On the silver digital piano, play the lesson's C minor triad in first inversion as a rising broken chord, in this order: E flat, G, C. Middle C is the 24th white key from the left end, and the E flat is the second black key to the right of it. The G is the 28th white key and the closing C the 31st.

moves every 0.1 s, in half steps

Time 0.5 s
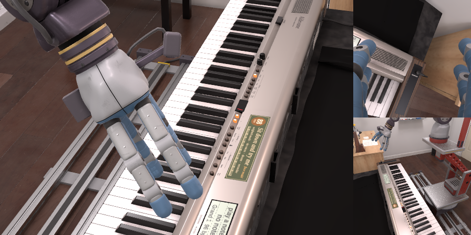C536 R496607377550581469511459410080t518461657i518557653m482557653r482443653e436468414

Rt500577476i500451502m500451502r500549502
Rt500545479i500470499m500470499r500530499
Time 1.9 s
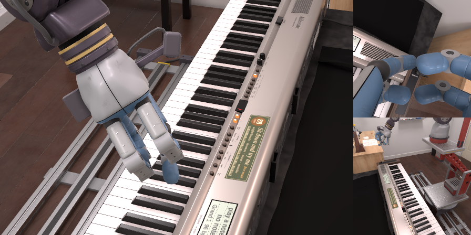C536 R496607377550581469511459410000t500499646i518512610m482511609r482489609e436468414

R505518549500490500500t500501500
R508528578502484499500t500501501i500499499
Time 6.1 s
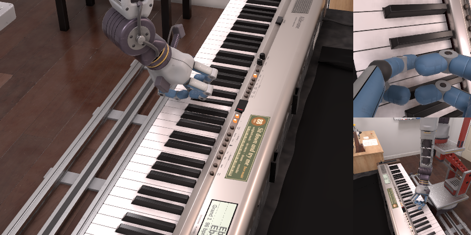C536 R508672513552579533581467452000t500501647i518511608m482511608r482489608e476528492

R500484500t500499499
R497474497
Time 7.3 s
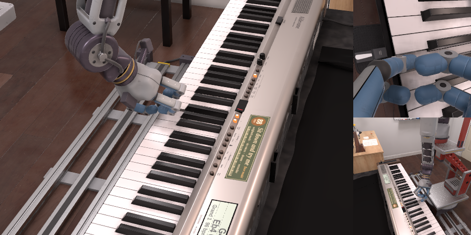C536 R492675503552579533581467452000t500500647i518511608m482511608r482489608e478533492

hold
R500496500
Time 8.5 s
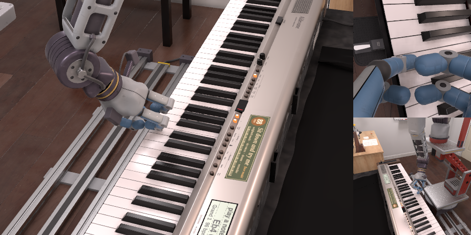C536 R486672487552579533581467452000t500500647i518511608m482511608r482489608e485533475

R500526500
R500514500
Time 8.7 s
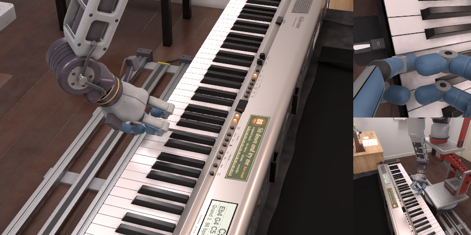C536 R486675487551579533581467452000t500500647i518511608m482511608r482489608e486537475

R500506500
R500502500
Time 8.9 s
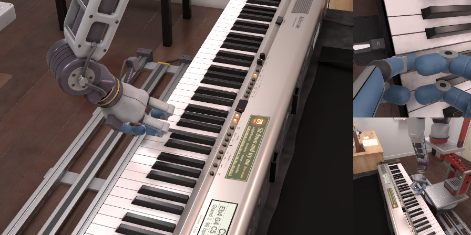C536 R486675487552579533581467452000t500501647i518511608m482511608r482489608e486537475

hold
hold
R500488500
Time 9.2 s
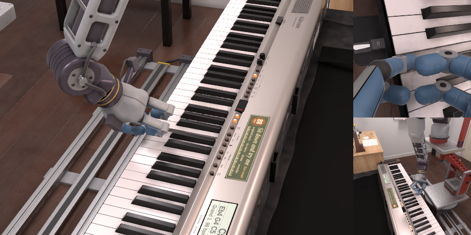C536 R486675487552579533581467452000t500501647i518511608m482511608r482489608e486537475

R500474500t499499500
R502456499
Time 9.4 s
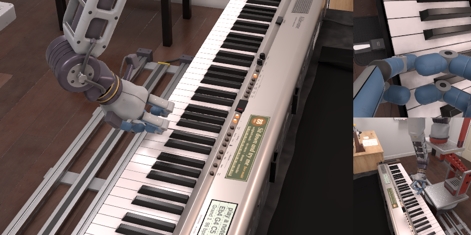C536 R486673487552579533581467452000t500500647i518511608m482511608r482489608e485535475

R502442499t500499500
R503420497
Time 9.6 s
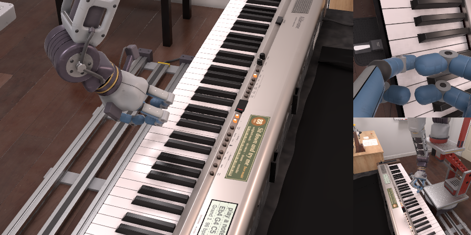C536 R486667487552579533581467452000t500500647i518511608m482511608r482489608e484528475

R503406495
R503410495
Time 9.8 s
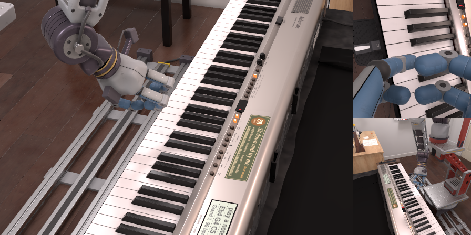C536 R487657486552579533581467452000t500500647i518511608m482511608r482489608e480517473

R503426495t500501500
R503450497
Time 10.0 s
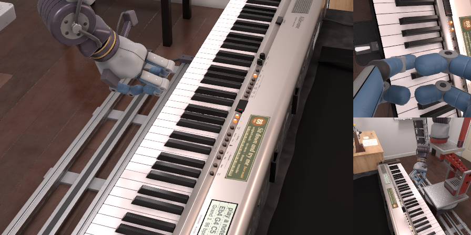C536 R487649485552579533581467452000t500500647i518511608m482511608r482489608e477508471

R500468497
hold
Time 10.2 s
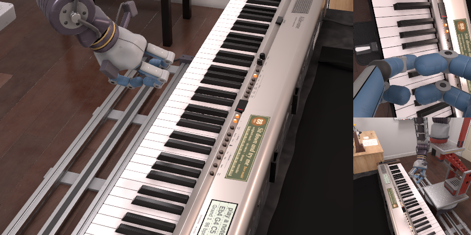C536 R487645485552579533581467452000t500500647i518511608m482511608r482489608e475503470

R500496500
hold
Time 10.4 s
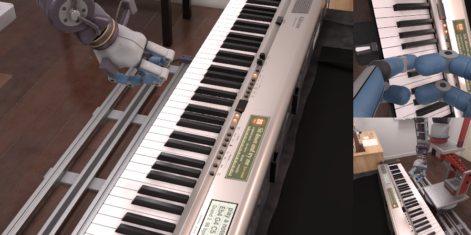C536 R487645485552579533581467452000t500500647i518511608m482511608r482489608e474503470

hold
hold
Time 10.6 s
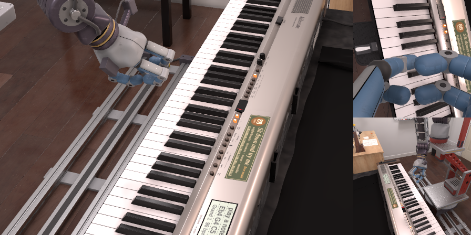C536 R487645485552579533581467452000t500500647i518511608m482511608r482489608e474503470

hold
hold
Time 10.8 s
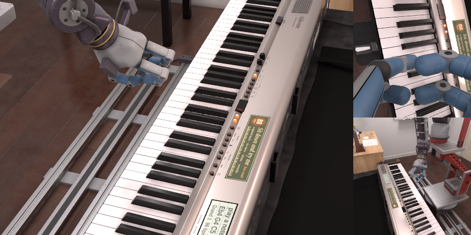C536 R487645485552579533581467452000t500500647i518511608m482511608r482489608e474503470

hold
hold
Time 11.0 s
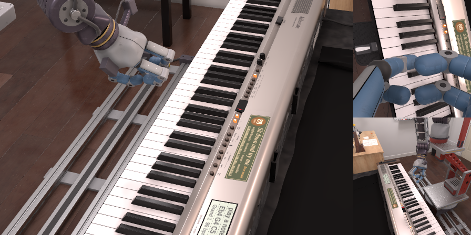C536 R487645485552579533581467452000t500500647i518511608m482511608r482489608e474503470

done
